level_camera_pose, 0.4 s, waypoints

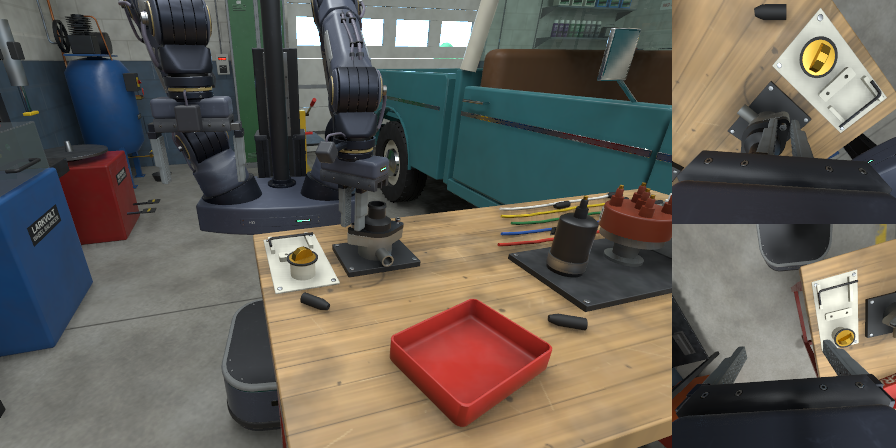R -219 170 577, 0 100 0, 99 0 11, 110. L 30 264 596, 0 100 0, -81 0 59, 19. Base. Camera 1187, 0 41 91, 100 0 0
R445543394500600500599500511110 L508566399500600500419500559019 B500500500

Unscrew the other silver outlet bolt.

L508564399500600500472500596015
